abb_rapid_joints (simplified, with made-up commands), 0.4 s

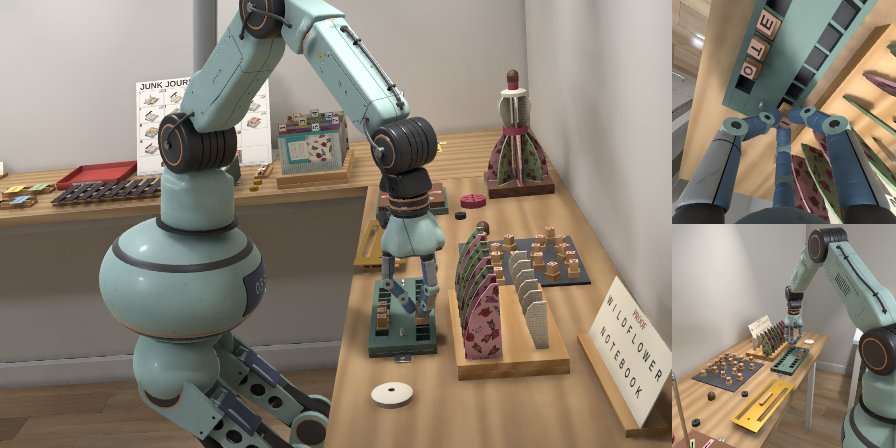R joints 40 35 89 9 49 -50, 404 -357 66, 0 1 -100, 100 7 0, 11, tips 0 -12 148, 13 6 146, -12 6 147. Torso joints 228. Base. Camera 525 -1549 604, -18 93 -31, 98 16 -11
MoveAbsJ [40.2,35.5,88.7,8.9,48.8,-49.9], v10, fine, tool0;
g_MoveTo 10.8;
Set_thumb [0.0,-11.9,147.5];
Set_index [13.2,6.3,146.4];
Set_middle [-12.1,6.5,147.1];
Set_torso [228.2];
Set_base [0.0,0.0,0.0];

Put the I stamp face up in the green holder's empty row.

MoveAbsJ [40.0,35.5,89.2,8.8,48.0,-49.7], v10, fine, tool0;
g_MoveTo 0.0;
Set_thumb [0.0,-10.3,146.9];
Set_index [3.5,4.4,141.9];
Set_middle [-1.3,4.1,142.4];
Set_base [0.0,0.2,0.0];
